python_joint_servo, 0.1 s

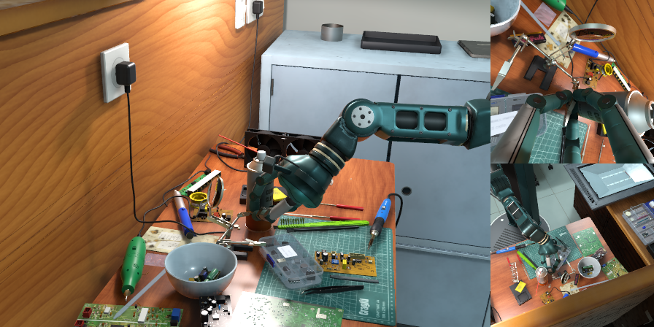R joints -56 16 75 30 -53 70, 391 457 62, 60 37 -71, 69 -69 23, 1, tips 0 -9 152, 9 5 153, -7 4 152. Torso joints 676. Camera -385 988 563, 77 -49 -40, -53 -85 3
arm.servo_j([-0.971, 0.285, 1.301, 0.517, -0.933, 1.221])
arm.gripper.move(0.001)
arm.move_thumb(0.000, -0.009, 0.152)
arm.move_index(0.009, 0.005, 0.153)
arm.move_middle(-0.007, 0.004, 0.152)
torso.move(0.676)

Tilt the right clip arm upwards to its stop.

arm.servo_j([-0.949, 0.387, 1.248, 0.513, -1.120, 1.317])
arm.gripper.move(0.004)
arm.move_thumb(0.000, 0.006, 0.143)
arm.move_index(-0.011, -0.007, 0.139)
arm.move_middle(0.012, -0.007, 0.138)
